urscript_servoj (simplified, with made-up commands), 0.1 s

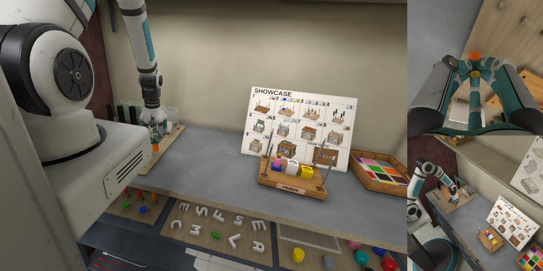R joints -9 38 118 0 25 -52, 506 76 84, 0 0 -100, 49 87 0, 12, tips 0 -13 146, 14 -4 147, 8 12 147, -9 11 146, -13 -5 147. Torso joints 824. Base. Camera -138 -282 486, 87 20 -46, 25 -97 6
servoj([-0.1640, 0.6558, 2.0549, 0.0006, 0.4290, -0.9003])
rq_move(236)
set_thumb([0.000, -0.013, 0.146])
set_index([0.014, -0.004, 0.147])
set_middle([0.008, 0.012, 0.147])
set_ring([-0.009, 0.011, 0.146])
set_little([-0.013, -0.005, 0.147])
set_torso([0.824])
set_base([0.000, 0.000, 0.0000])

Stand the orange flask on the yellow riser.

servoj([-0.0432, 0.6137, 2.0715, -0.0003, 0.4567, -1.0118])
rq_move(255)
set_thumb([0.000, -0.002, 0.140])
set_index([-0.004, 0.001, 0.135])
set_middle([-0.002, -0.003, 0.136])
set_ring([0.002, -0.002, 0.135])
set_little([0.004, 0.001, 0.135])
